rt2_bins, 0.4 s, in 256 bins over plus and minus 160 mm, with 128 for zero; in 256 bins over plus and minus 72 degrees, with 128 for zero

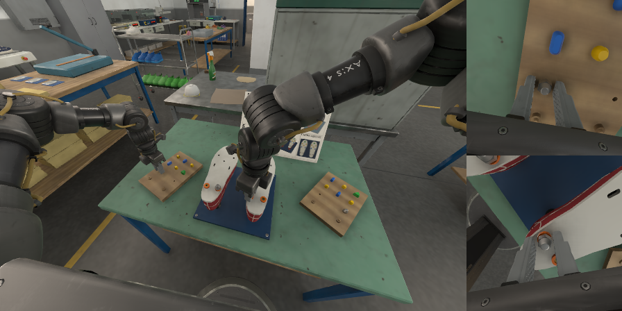R 394 1 170, 0 0 -100, 92 -39 0, 24. L 540 433 30, 0 0 -100, -44 -90 0, 25. Base. Camera 130 14 593, 70 12 -71, 16 -99 0

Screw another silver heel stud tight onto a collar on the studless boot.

0 128 128 129 128 128 217 199 128 128 128 128 128 128 197 128 128 128
